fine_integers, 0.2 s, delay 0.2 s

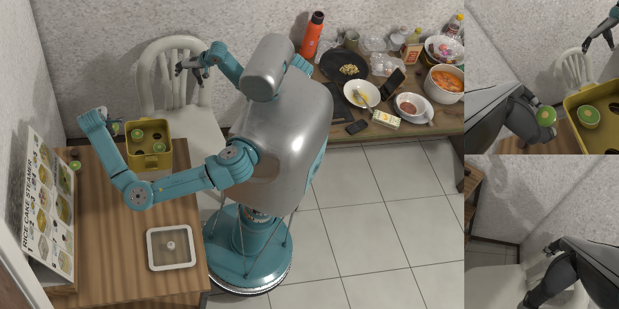R 480 -201 132, 0 0 -100, 100 0 0, 96, tips 15 -12 123, 21 106 124, 4 106 125. L 558 216 205, -21 -23 -95, -77 63 2, 24, tips 15 -18 124, 15 -70 125, 7 -44 63. Base. Camera -186 1049 1624, 18 -55 -81, -88 -46 12
47986,-20052,13238,-22206,-22220,-1,9600,1501,-1202,12307,2122,10563,12425,404,10632,12533,55780,21632,20463,12214,-25723,1690,2415,1500,-1814,12415,1529,-7039,12540,652,-4418,6339,0,0,0

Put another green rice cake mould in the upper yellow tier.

47975,-20062,13234,-22208,-22222,2,9600,1500,-1198,12309,2123,10560,12426,403,10630,12534,50256,16301,23336,15723,-23829,2296,871,1603,-2982,12208,1621,-5854,12328,654,-4427,6337,0,-10,1
